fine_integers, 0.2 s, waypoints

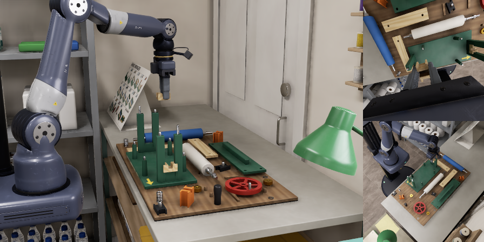R 485 177 1127, 0 0 -100, 3 -100 0, 26. Base. Camera 111 -1284 1415, 28 93 -25, 96 -29 -1
48522,17692,112669,31394,501,17,2593,0,0,0

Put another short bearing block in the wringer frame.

45652,21890,110781,31422,173,-79,2495,0,-10,1
